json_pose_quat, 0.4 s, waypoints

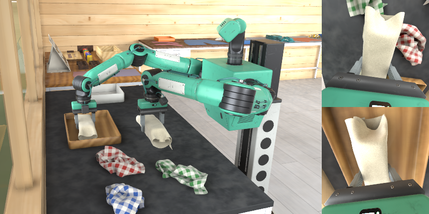R 761 -136 35, -1 0 -100, -100 -2 1, 65. L 526 187 128, 0 -1 -100, 100 -2 0, 65. Base. Camera 896 1359 649, -31 -89 -33, -95 32 2
{"right": {"position": [0.761, -0.136, 0.035], "rotation": [0.005, 0.713, -0.701, -0.002], "gripper": 0.065}, "left": {"position": [0.526, 0.187, 0.128], "rotation": [0.003, 0.713, 0.702, -0.003], "gripper": 0.065}, "base": [0.000, 0.000, 0.000]}

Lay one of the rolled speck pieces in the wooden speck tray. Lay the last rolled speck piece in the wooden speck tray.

{"right": {"position": [0.784, -0.135, 0.031], "rotation": [0.004, 0.713, -0.701, -0.001], "gripper": 0.055}, "left": {"position": [0.526, 0.187, 0.129], "gripper": 0.055}}
